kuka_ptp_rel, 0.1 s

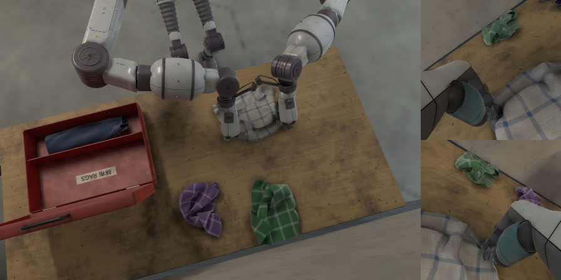R joints 131 30 -102 104 56 -83 97, 799 -29 822, -3 0 -100, 95 -31 -3, 0, tips 21 46 154, 30 63 155, 5 58 153. L joints 106 48 -70 107 50 -78 56, 812 178 820, -3 0 -100, -100 1 3, 0, tips 20 -49 154, 30 -60 154, 7 -62 154. Torso joints 287. Base. Camera 1165 -187 2020, -29 6 -96, 31 95 -4

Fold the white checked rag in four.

; hold
